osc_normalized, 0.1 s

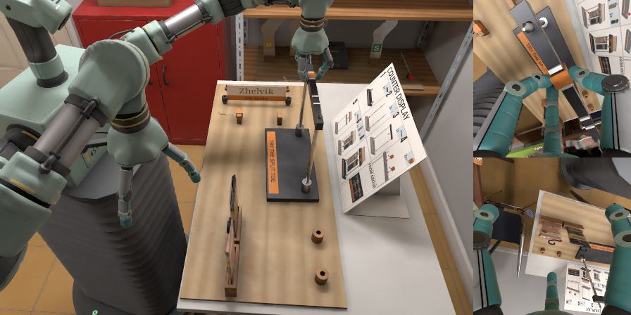R 364 -181 1219, 0 0 -100, 0 100 0, 142, tips 0 -82 147, 71 41 147, -71 41 147. L 545 373 1125, 3 2 -100, 95 31 3, 16, tips 0 33 147, 6 -3 146, -7 -3 146. Base. Camera 656 -520 1730, -24 64 -73, 94 33 -2

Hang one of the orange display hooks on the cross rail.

[0.000, 0.000, 0.000, 0.000, 0.000, 0.000, -1.00, 0.000, 0.000, 0.000, 0.000, 0.000, 0.000, 0.000, 0.000, 0.000, 0.000, -0.001, -0.004, 0.000, 0.000, 0.000, 0.99, 0.000, 0.000, 0.000, 0.000, 0.000, 0.000, 0.000, 0.000, 0.000, 0.000, 0.000, 0.000]
